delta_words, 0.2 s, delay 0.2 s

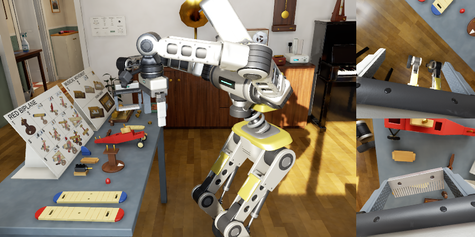R -255 455 1322, 0 100 -1, -96 0 -28, 99. L -81 306 802, 0 100 0, -42 0 91, 110. Base. Camera 612, -1 37 93, 100 3 0

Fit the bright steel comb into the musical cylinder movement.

R left 1 near 3 tipaway 0 close 19 L down 1 near 3 tipaway 0 B505500474
